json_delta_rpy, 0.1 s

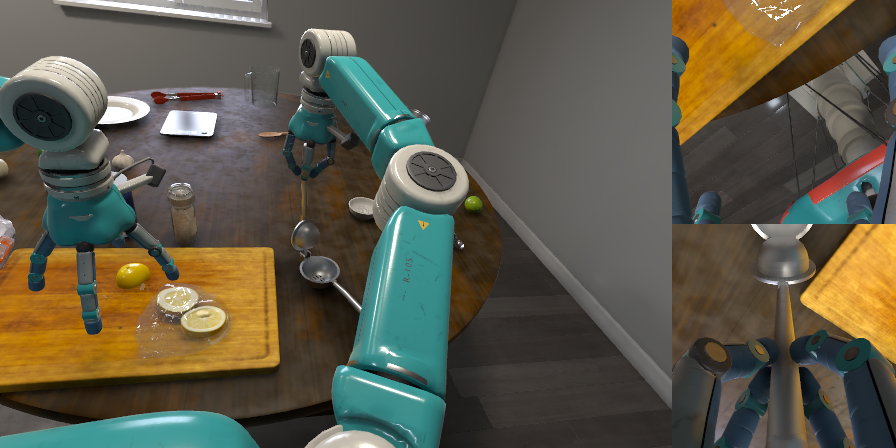R 595 -343 1142, 8 6 -99, 26 96 8, 13, tips 0 -13 123, 14 0 123, 0 13 123, -13 0 123. L 351 -52 1130, 0 0 -100, 0 -100 0, 126, tips 0 73 123, 73 0 123, 0 -73 123, -73 0 123. Camera -46 -190 1487, 77 -28 -57, -25 -96 13

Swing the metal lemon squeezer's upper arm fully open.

{"right": {"position": {"x": 5.8, "y": 3.2, "z": -1.9}, "rotation": {"roll": 0.8, "pitch": -0.5, "yaw": 0.0}, "index": {"index_x": -0.9, "index_y": 0.0, "index_z": 0.0}, "ring": {"ring_x": -2.2, "ring_y": 0.0, "ring_z": 0.1}}}
